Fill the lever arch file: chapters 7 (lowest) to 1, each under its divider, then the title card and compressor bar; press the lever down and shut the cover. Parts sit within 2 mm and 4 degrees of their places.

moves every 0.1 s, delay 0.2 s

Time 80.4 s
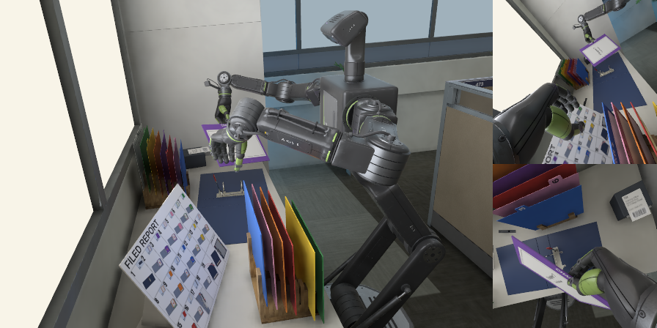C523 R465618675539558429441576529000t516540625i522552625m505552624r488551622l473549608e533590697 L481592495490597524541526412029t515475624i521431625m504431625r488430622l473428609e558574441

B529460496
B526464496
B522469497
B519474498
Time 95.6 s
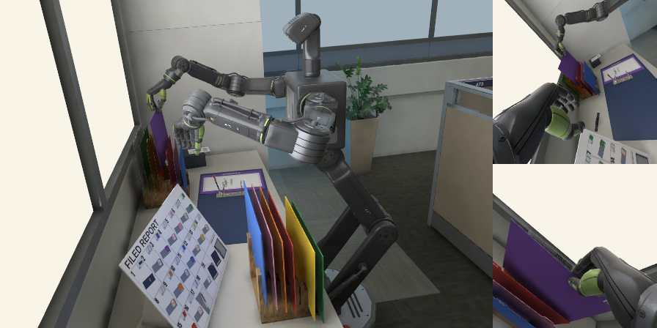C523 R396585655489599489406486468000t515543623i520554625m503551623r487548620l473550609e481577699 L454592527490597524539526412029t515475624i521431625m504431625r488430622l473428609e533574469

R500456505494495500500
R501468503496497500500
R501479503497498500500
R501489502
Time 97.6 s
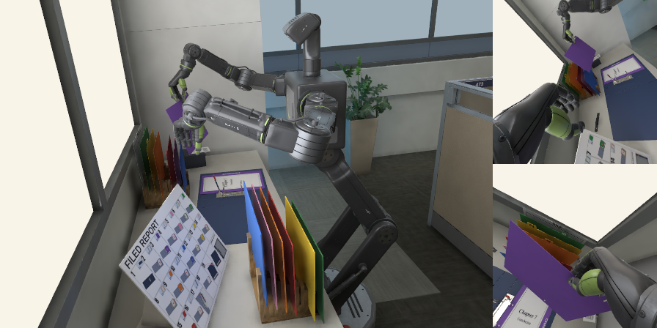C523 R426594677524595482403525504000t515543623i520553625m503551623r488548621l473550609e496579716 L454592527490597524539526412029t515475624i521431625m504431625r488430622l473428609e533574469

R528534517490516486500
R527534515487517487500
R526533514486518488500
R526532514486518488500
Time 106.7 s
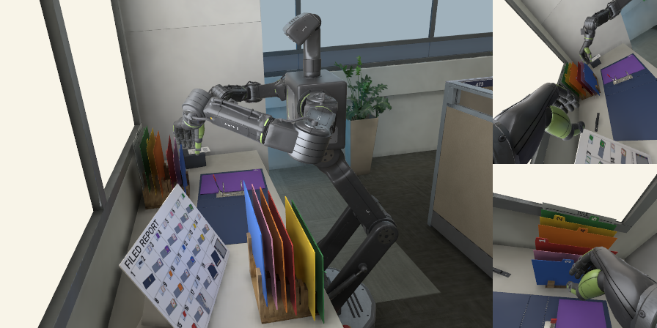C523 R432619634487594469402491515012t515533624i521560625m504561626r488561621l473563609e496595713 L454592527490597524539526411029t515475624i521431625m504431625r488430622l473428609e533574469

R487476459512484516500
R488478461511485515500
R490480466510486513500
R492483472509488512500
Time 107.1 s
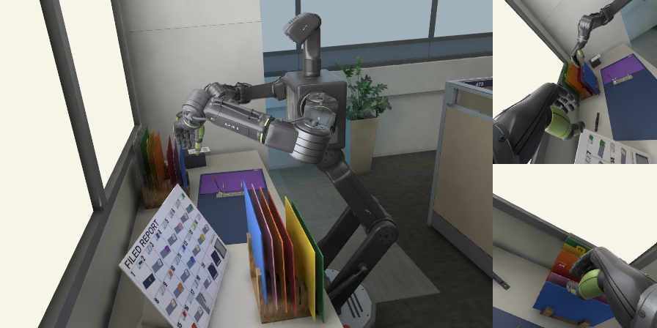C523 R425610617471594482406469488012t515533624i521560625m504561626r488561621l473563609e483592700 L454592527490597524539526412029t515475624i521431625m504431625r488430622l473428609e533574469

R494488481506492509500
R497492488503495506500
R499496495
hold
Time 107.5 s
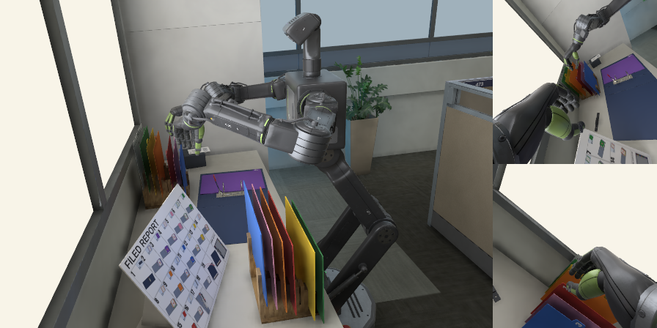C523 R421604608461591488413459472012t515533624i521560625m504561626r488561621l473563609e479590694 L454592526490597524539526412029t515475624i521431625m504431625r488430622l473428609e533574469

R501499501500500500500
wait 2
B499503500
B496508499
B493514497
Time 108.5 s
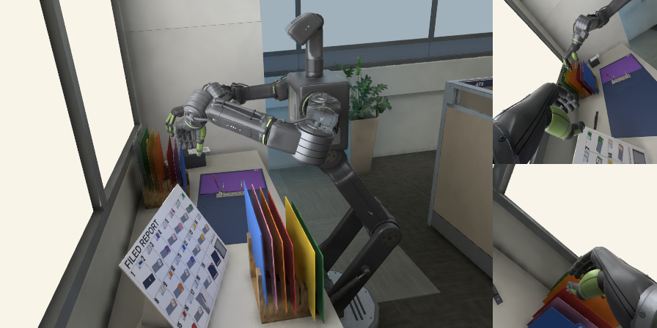C523 R425604602461591488413459473012t515533624i521560625m504561626r488561621l473563609e484590686 L457592521490597524538526411029t515475624i521431625m504431625r488430622l473428609e537574461

B480540493
B478545492
B476549492
B474553492
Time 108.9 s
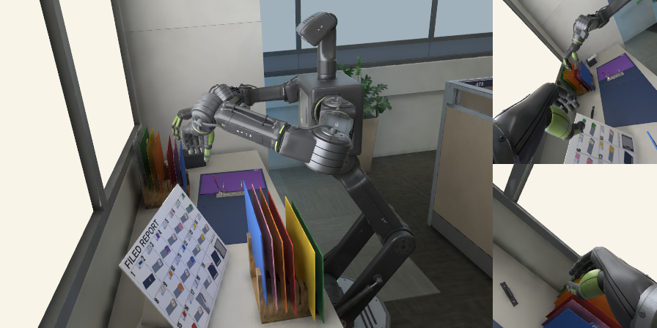C523 R434604589460591489413459474012t515533624i521560625m504561626r488561621l473563609e495590671 L465592507491597524536526410029t515475624i521431625m504431625r488430622l473428609e543574445

B472556492
B470559491
B469561490
B469563490
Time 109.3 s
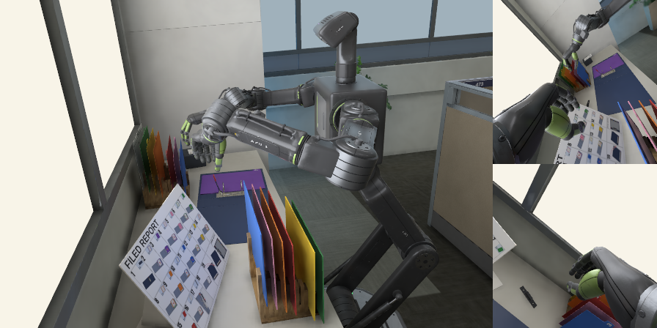C523 R446604569460591490412459476012t515533624i521560625m504561626r488561621l473563609e510590649 L475592487491597524534526410029t515475624i521431625m504431625r488430622l473428609e552574422

B468565490
B468565490
B468565489
B468565490
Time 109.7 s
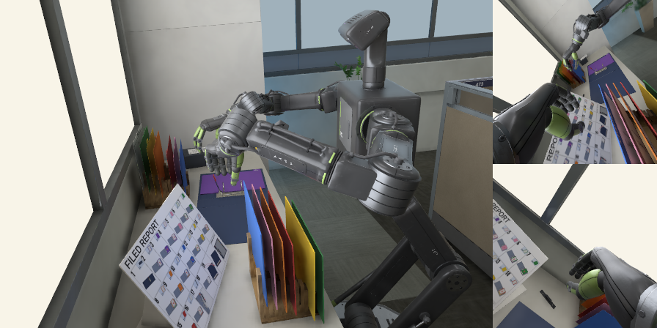C523 R462604542460591491411459479012t515533624i521560625m504561626r488561621l473563609e527590623 L489592459492597525531526409029t515475624i521431625m504431625r488430622l473428609e562574395

B468564490
B469562490
B470560490
B472558491
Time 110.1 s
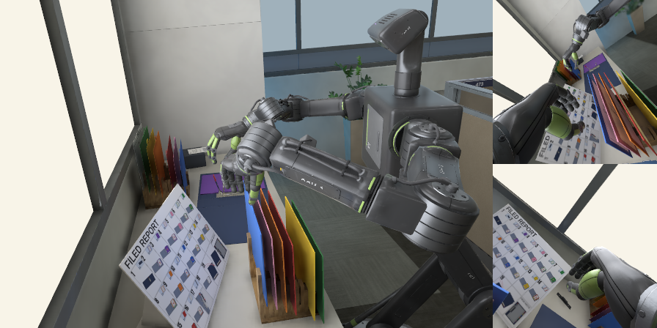C523 R474604521459591492411459482012t515533624i521560625m504561626r488561621l473563609e543590597 L498592437493597525529526408029t515475624i521431625m504431625r488430622l473428609e571574368

B473555492
B475552492
B476548492
B478544493
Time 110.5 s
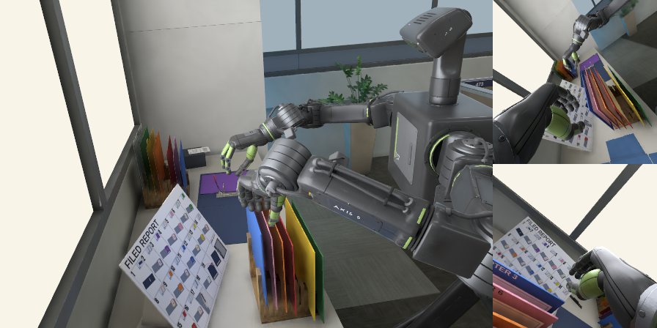C523 R487604497459591494410459484012t515533624i521560625m504561626r488561621l473563609e556590575 L508592413494597525526526407029t515475624i521431625m504431625r488430622l473428609e578574345

B481538494
B483534495
B486529495
B488523496
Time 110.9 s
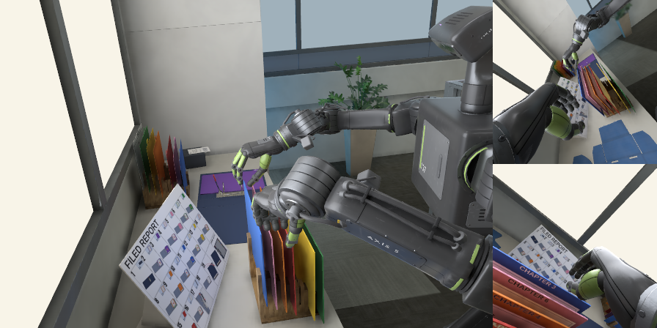C523 R494604483459591494410459486012t515533624i521560625m504561626r488561621l473563609e565590558 L514592398494597525524526407029t515475624i521431625m504431625r488430622l473428609e582574328

B491517497
B494512498
B497506499
hold
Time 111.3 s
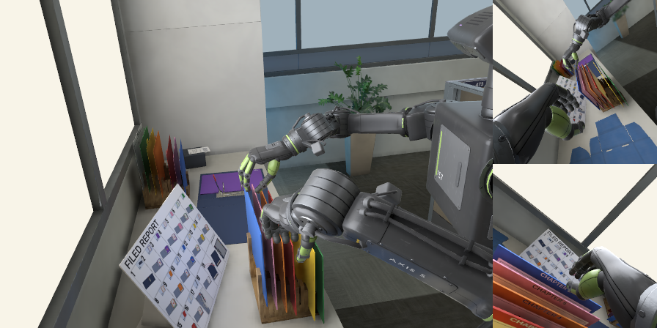C523 R498604475459591495410459487012t515533624i521560625m504561626r488561621l473563609e569590550 L517592390494597525523526406029t515475624i521431625m504431625r488430622l473428609e584573320

hold
hold
hold
hold
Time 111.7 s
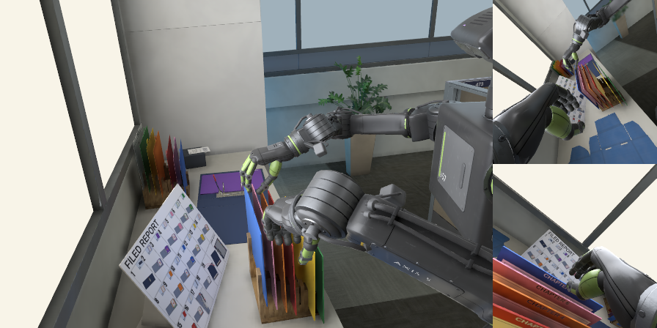C523 R498604475459591494410459487012t515533624i521560625m504561626r488561621l473563609e569590550 L517592390494597525523526406029t515475624i521431625m504431625r488430622l473428609e584574319

hold
hold
hold
R502500501
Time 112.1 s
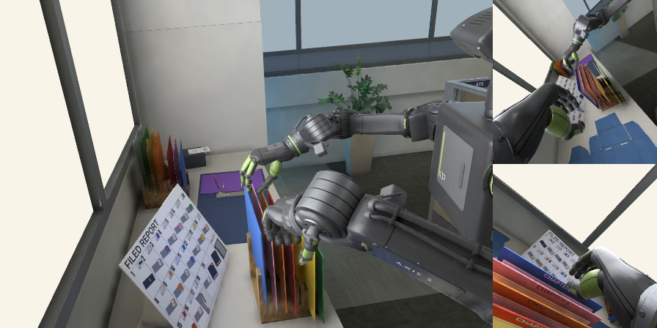C523 R498604474459591495410459487012t515533624i521560625m504561626r488561621l473563609e569590550 L517592389494597525523526406029t515475624i521431625m504431625r488430622l473428609e585574319

R504507499
R507515497
R509518497499500501500
R508518498
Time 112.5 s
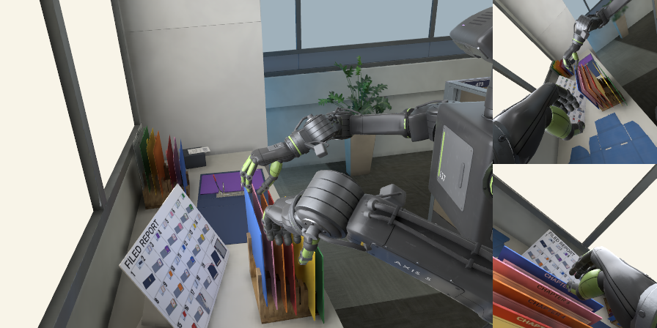C523 R499606474459591495410459487012t515533624i521560625m504561626r488561621l473563609e569592549 L517592390494597525523526406029t515475624i521431625m504431625r488430622l473428609e585574319

R505516500
R503513500
R501512500
R500512500
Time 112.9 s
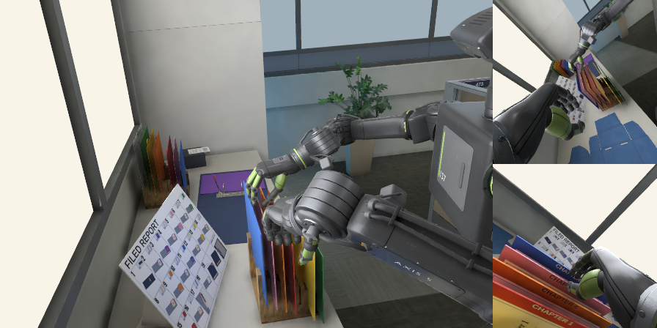C523 R501614473458591494410458487012t515533624i521560625m504560625r488561621l473563609e571596550 L517592390494597525523526406029t515475624i521431625m504431625r488430622l473428609e585574319

R500512501
R500514502t500505500i500495500m500497501r500496500l500495500
hold
Rt500505500i500494500r500496500l500495500
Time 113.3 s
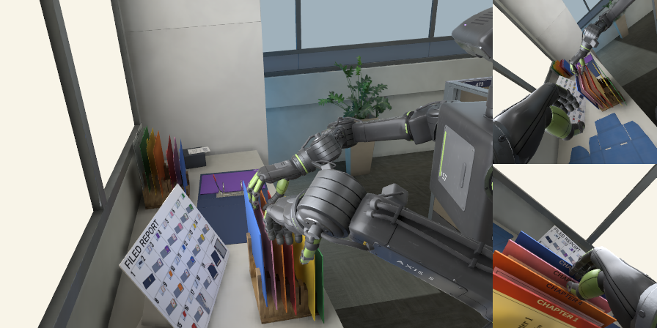C523 R501616473456589494411455487011t515534624i521559626m503561626r488560621l473562609e572598550 L518591390494597525523526406029t515475624i521431625m504431625r488430622l473428609e584574319

R499513502t500505500i500494500m501493499r500496500l500495500
Rt500500499i500495500r500501500l500495500
R500501501t502515494i500493497m500498499r500499499l500495500
Rt504530485i499485492m500495497r500496499l500498499
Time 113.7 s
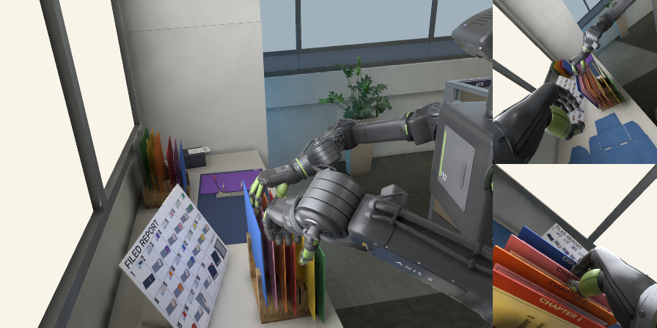C523 R501619473457590494411457487001t515538625i521554626m504554625r487556622l473556609e572599550 L517592390494597525523526406029t515475624i521431625m504431625r488430622l473428609e584574319

Rt506541477i498481489m500493496r501496498l500498499
Rr501496499l501497499
Ri498481490m501491495r501496498l501498499
Rt505537479
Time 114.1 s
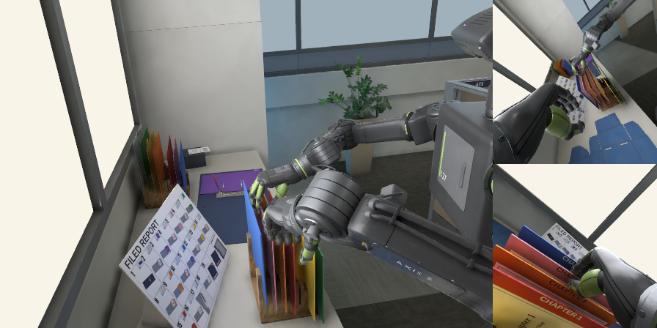C523 R502619473458591494410458487000t515540623i522552625m504553625r488555621l472555609e572599550 L517592390494597525523526406029t515475624i521431625m504431625r488430622l473428609e584574319

R499500501499500500500i497480490
hold
hold
hold
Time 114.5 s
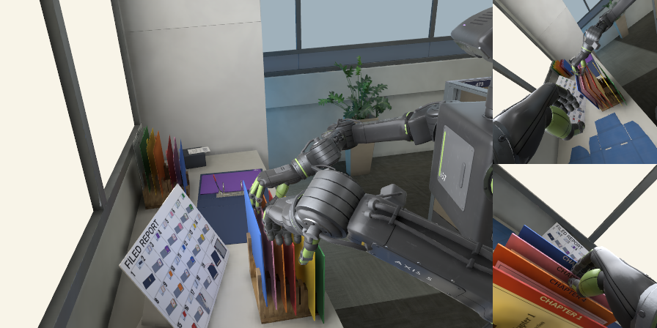C523 R501619473458591494410458486000t515541623i521553625m504553625r488555621l473555609e572599550 L517592390494597525523526406029t515475624i521431625m504431625r488430622l473428609e584574319

R500497501
R499493501500500499500
R498483501500499496500e494484499
R497473501501498493500
R496462501503497489500
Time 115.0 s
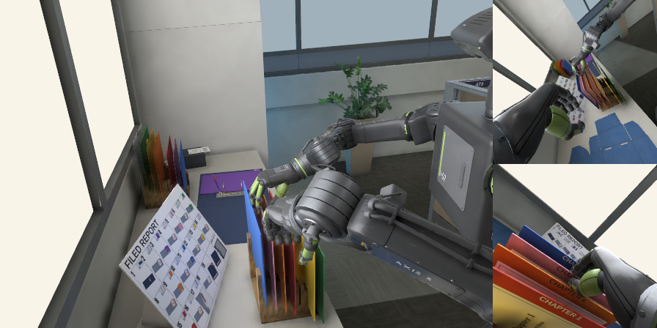C523 R501618473460591494410459486000t515541623i521553625m504553625r488555621l473554609e571596550 L517592390494597525523526406029t515475624i521431625m504431625r488430622l473428609e584574319

R496454500503495485500
R496445500502494484500
R495441501501494486500t504535480i498478489m501490495l500501501
R495439502499495490500
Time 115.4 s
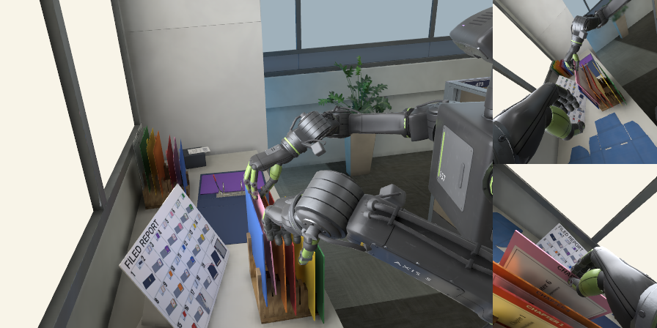C523 R500602473478597496405477479000t516542623i521554625m504553624r488554620l473553608e565582546 L517592389494597525523526406029t515475624i521431625m504431625r488430622l473428609e585574319

R494438502497496493500e492463483
R493437502496496495500i498478488l500499500e494463482
R494438503495497496500
R498446508495499495500
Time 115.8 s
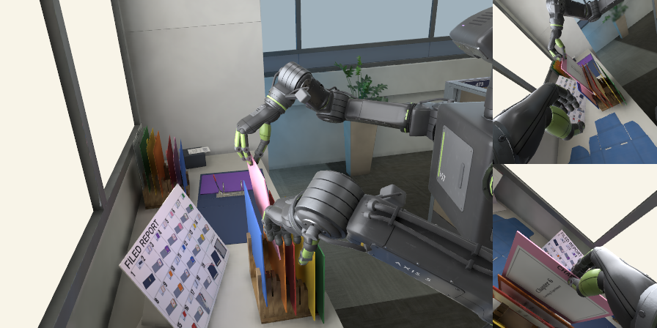C523 R497573473494599491405491472000t516542623i521553625m505553624r488553620l473554609e562566539 L517592390494597525523526406029t515475624i521431625m504431625r488430622l473428609e585574319

R502458515496501494500
R508477525497504494500
R515494535498507493500
R521510545498510491500
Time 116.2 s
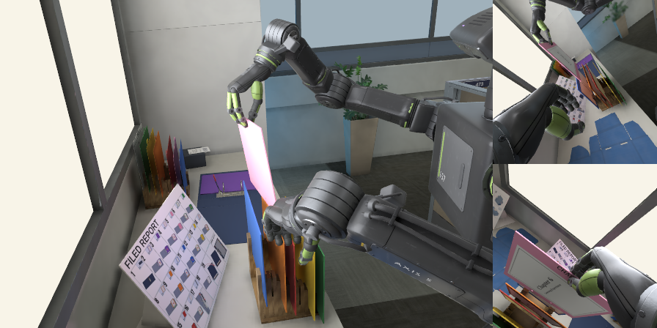C523 R498555478502599485404498473000t516541623i522553625m505553624r488553620l473553609e562557535 L517592389494597525523526406029t515475624i521431625m504431625r488430622l473428609e585574319

R525519550498511490500e519514536
R527524552498512490500e523516538
R527525552499512490500e524517535
R527525552499512489500e527517533
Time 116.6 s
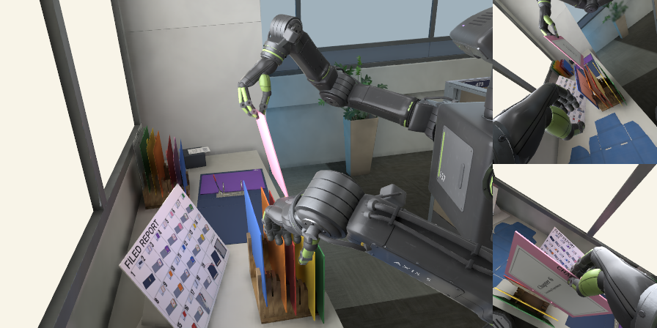C523 R509563498512597480401510489000t516541623i522553625m505553624r488553620l473553609e570562550 L517592390494597525523526406029t515475624i521431625m504431625r488430622l473428609e585574319

R527525551499512489500
R527525551499512489500
R527525552499512490500
R528525552498512490500
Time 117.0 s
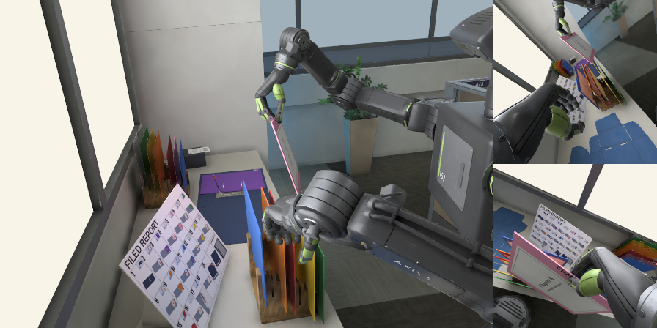C523 R520574520523594475403525506000t516541623i522553625m505553624r488553620l473553609e583569564 L517592390494597525523526406029t515475624i521431625m504431625r488430622l473428609e585574319

R527525552498512489500
R527525552499511489500
R527525551499512490500
R528525551499512490500
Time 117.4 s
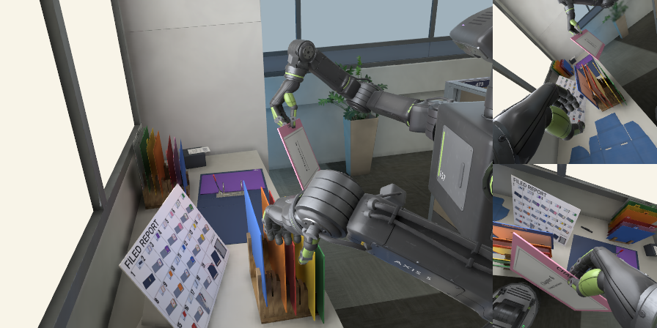C523 R531584539531590468410538520000t516541624i522553625m505553624r488553620l473553609e599575573 L517592390494597525523526406029t515475624i521431625m504431625r488430622l473428609e585574319

R528525551499512489500
R527525551499512489500
R526525550499511490500
R524522544499510491500 L501499499
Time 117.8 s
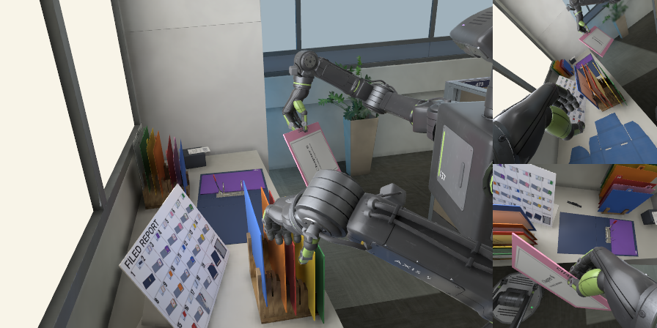C523 R543596561538583460422552535000t516541624i522553625m505552624r488552620l473553609e613578578 L517592390494597525523526406029t515475624i521431625m504431625r488430622l473428609e585574319

R521518537500509493500
R515512526500506495500
R510507516500504496500
R505503507
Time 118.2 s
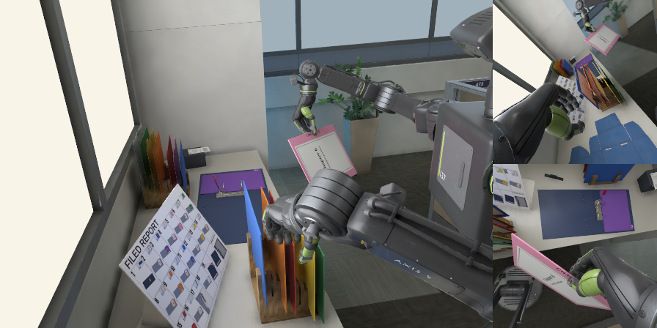C523 R554605580541578452435562544000t516541624i522553625m505552624r488552620l473553609e619578579 L517592390494597525523526406029t515475624i521431625m504431625r488430622l473428609e585574319

hold
hold
hold
hold
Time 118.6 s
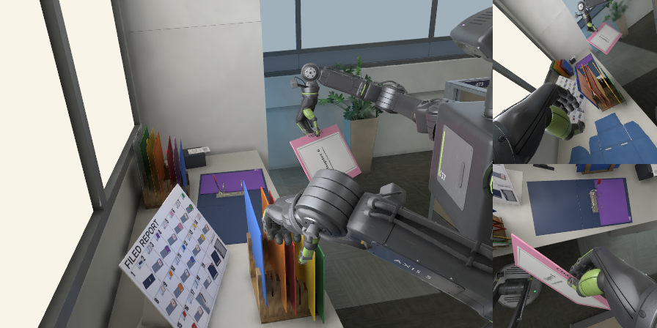C523 R555607582542577452437563546000t516541624i522552625m505552624r488552620l473553609e620579579 L517592390494597525523526406029t515475624i521431625m504431625r488430622l473428609e585574319

hold
hold
B501497501
B504492502
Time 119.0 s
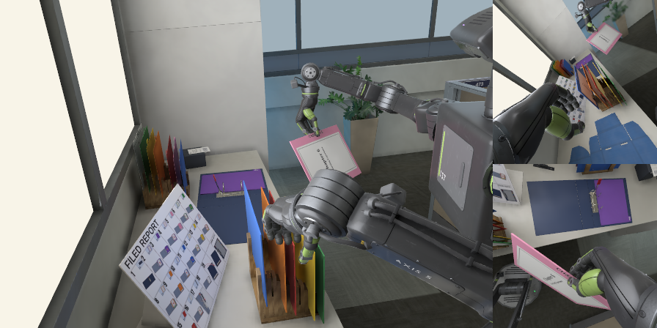C523 R555606582542577452437563546000t516541624i522552625m505552624r488552620l473553609e620579579 L517592390494597525523526406029t515475624i521431625m504431625r488430622l473428609e585574319

B507485503
B510479503
R500501504499500499500 B513473504
B516468506
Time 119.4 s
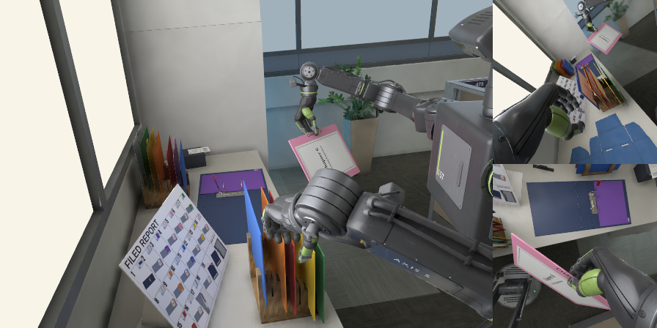C523 R552606585542577452437563545000t516541624i522552625m505552624r488552620l473553609e617579585 L516592393494596526524526406029t515475624i521431625m504431625r488430622l473428609e583574325

B519463507
B521459508
B523454508
B525449509
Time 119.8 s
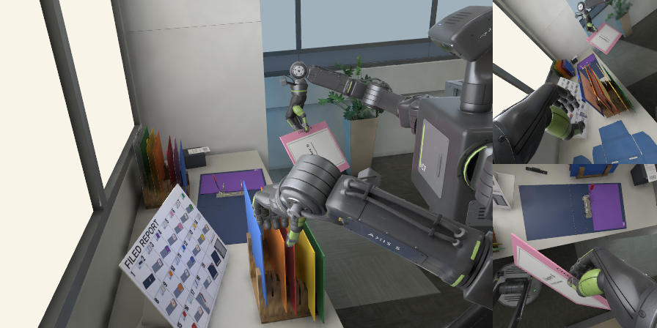C523 R544606599543577453436563544000t516541624i522552625m505552624r488552620l473553609e607579601 L511592407494597525525526407029t515475624i521431625m504431625r488430622l473428609e580574340

B527446510
B529443511
B531440511
B531438511
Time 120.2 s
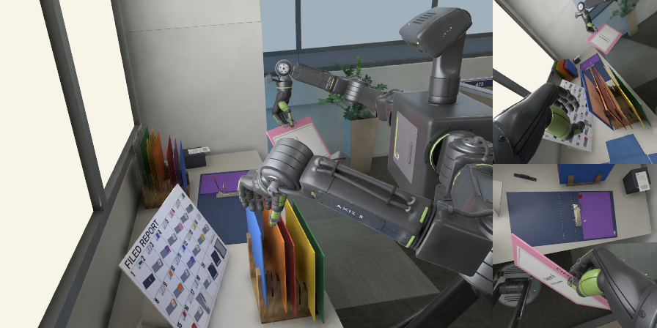C523 R531606620545577454435563542000t516541624i522552625m505552624r488552620l473553609e594579624 L504592426493597525528526408029t515475624i521431625m504431625r488430622l473428609e574574363

Rt504537478i498480489m500492496r500499500l500499500 B532436511
B533435512
B533434512
B533435512
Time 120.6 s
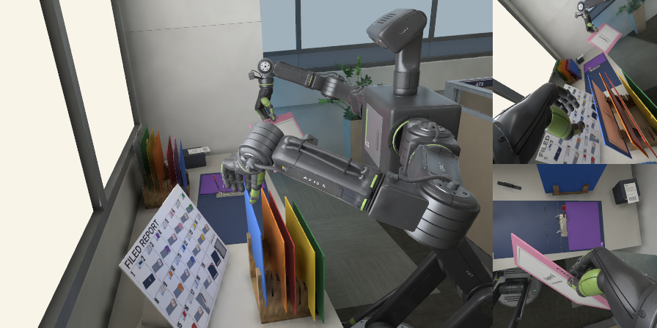C523 R514606645546577455434563540000t516541624i521553625m505552624r488552620l473552609e577579651 L493592451492597525531526409029t515475624i521431625m504431625r488430622l473428609e566574390

B533435512
B532437511
B531438511
B530440511
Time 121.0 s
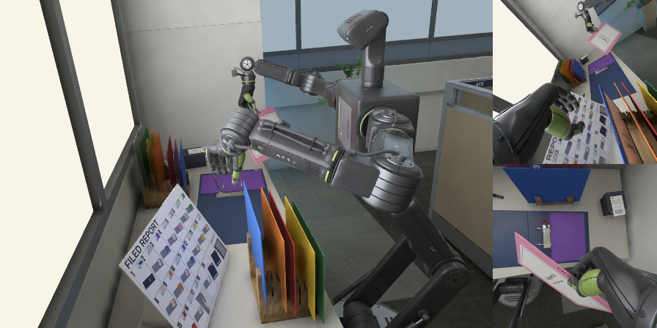C523 R496607671548576457432563537000t516541624i520553624m505552624r488552620l473552609e558579679 L482592475491597524534526410029t515475624i521431625m504431625r488430622l473428609e557574417

B529443511
B527446510
B525450509
B523454508
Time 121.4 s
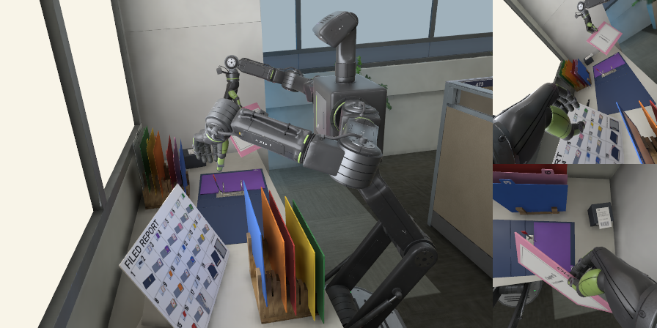C523 R478607693549576458431563535000t516541624i520553624m505552624r488552620l473552609e541579702 L471591497490597524537526411029t515475624i521431625m504431625r488430622l473428609e548574440

B520459507
B518464507
B516469506
B513474505
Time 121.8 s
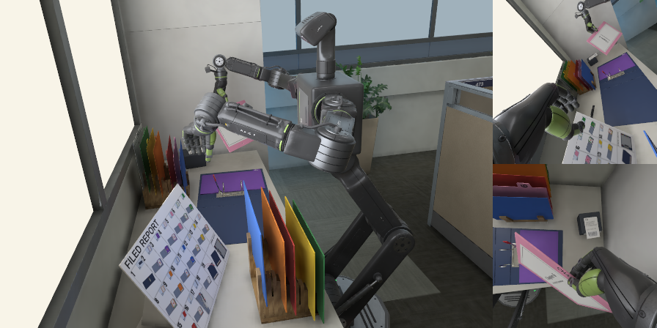C523 R464607711550576460430563533000t516541624i520553624m505552624r488552620l473552609e528579719 L461591515490597524540526412029t515475624i521431625m504431625r488430622l473428609e541574457

B509480503
B507486502
B504492501
hold
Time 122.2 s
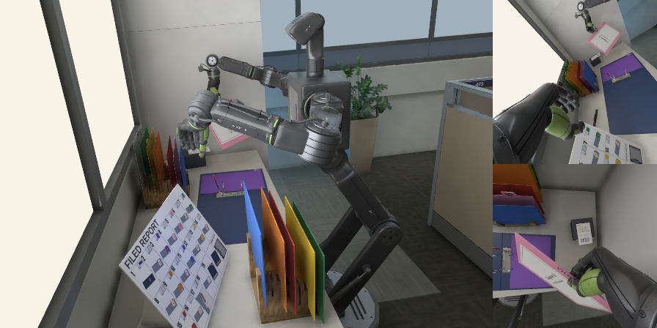C523 R457607718551576460430564532000t516541624i520553624m505552624r488552620l473552609e522579728 L457592522490597523541526412029t515475624i521431625m504431625r488430622l473428609e537574466

hold
hold
hold
hold
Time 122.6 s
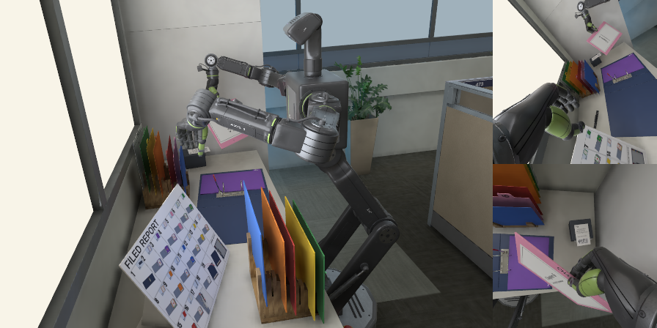C523 R457606718551577461430563532000t516541624i520553624m505552624r488552620l473552609e521579728 L457592523490597524541526412029t515475624i521431625m504431625r488430622l473428609e537574467

hold
hold
hold
Rm500493497r500499500l500499500
